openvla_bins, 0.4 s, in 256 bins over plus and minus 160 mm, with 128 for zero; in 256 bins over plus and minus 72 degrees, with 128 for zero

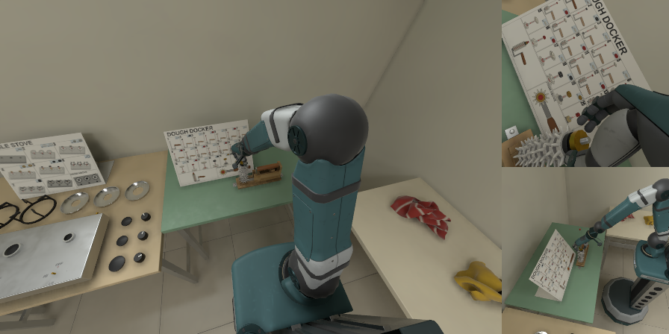R -44 -30 799, 15 54 83, -59 -62 51, 38, tips 15 20 124, 24 73 125, 6 73 126. Base. Head -10 50. Camera 778, 0 -64 -77

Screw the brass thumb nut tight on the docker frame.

128 129 128 137 125 108 75 128 131 128 128 125 128 128 123 127 128 128 128 128 128
